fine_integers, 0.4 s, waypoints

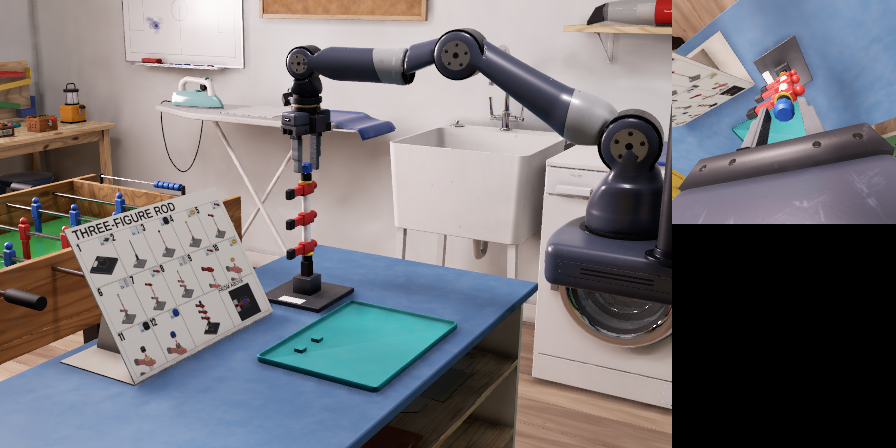R 721 118 1047, 1 0 -100, -18 -98 0, 42. Base. Camera -308 1640 1407, 51 -82 -26, -85 -53 0
72050,11841,104714,31284,-2775,123,4167,0,0,0

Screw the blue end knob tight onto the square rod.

72030,11843,104761,31284,-2838,137,1967,26,-2,1
